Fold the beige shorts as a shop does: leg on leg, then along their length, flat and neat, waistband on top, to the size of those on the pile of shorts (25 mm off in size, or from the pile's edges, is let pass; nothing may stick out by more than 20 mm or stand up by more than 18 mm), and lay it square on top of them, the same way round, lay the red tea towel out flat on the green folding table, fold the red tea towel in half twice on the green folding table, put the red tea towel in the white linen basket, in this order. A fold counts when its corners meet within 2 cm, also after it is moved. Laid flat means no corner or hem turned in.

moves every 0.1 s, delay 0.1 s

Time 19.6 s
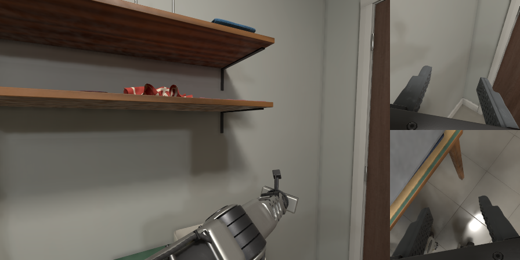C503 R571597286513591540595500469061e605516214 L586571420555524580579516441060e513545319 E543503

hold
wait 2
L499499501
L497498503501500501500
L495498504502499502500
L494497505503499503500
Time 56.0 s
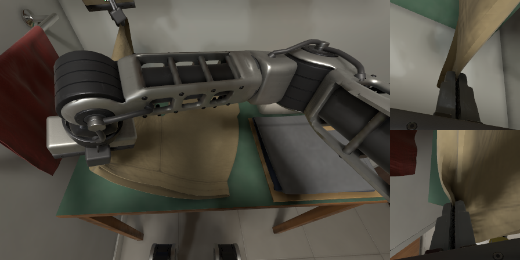C553 R448578297458589515586534537003e540540308 L444553393486581557403500476002e413502301 E500553

L500500500
hold
hold
hold
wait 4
R504500500499501500500 L506501500501502500500
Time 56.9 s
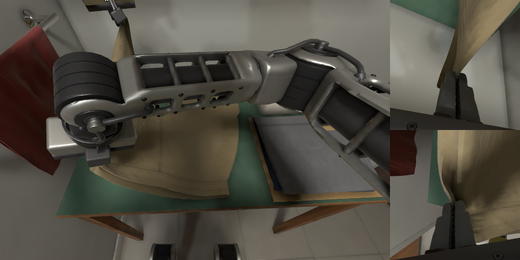C553 R448578296458589516586534538003e539539308 L444553393486581557403500476002e413502301 E500553

R508501500499501501500 L512502501501503500500
R512502500499501501500 L516502501501504500500
R513502501498502501500 L517503501501505500500
R514503501498503501500 L519504501502505500500
R515503501 L521505501502505500500
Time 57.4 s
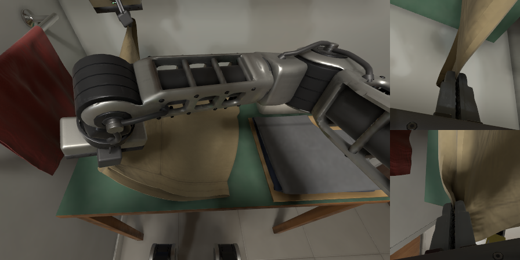C553 R452578297457589515587535535003e544541309 L450554394489580559402500481002e415503302 E500553

R516504501499502501500 L522505502502505500500
R517505501498503501500 L522506502502506500500
R518505501498503501500 L523507502502506500500
R518505500498502501500 L525508501502506500500
R519506500498503501500 L526508502502507501500
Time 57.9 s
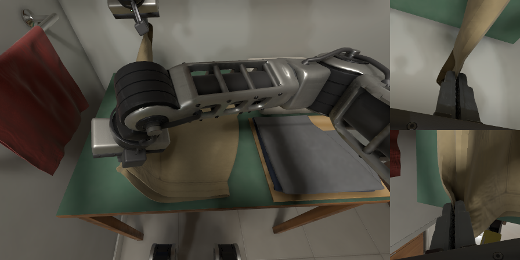C553 R461581297456589515587538531003e554543309 L462557395495578562400501491002e420505304 E500553

R519507501498503501500 L526509502502507500500
R520508502498503501500 L526511502502507500500
R520508502498503501500 L526512503503508500500e513505505
R520509501497504501500 L527512503503508500500
R520510501497504501500 L527514503502507500500
